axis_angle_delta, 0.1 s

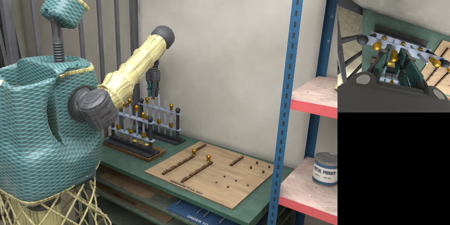R 807 232 274, -1 0 -100, 7 -100 0, 20. Base. Camera -709 -1331 915, 69 65 -33, 69 -73 0

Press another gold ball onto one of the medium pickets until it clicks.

position: 0.0 0.0 -1.0; rotation: 0.40 -0.90 -0.16 0.1; gripper: 0.0
base: 0.0 0.0 0.0
